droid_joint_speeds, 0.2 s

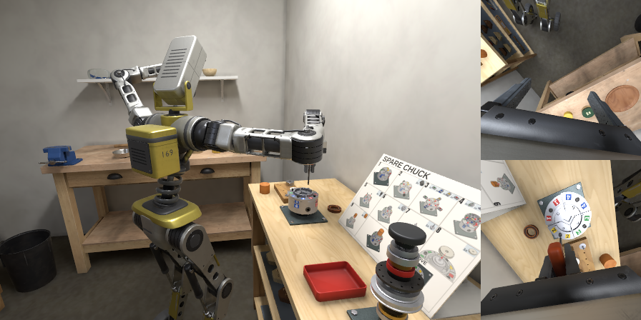R joints 66 86 -57 111 92 -98 -13, 360 -415 181, 2 2 -100, -61 79 0, 15. L joints -3 132 29 102 137 -100 28, 331 316 410, 0 0 -100, 0 100 0, 110. Torso joints 435. Base. Camera -552 -799 509, 74 60 -28, 62 -78 -3

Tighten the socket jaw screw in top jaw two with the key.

[-0.04, -0.03, 0.09, -0.05, 0.04, -0.09, -2.17, 1.00, 0.00, 0.00, 0.00, 0.00, 0.00, 0.00, 0.00, 0.00, 0.000, 0.000, 0.000, 0.00]
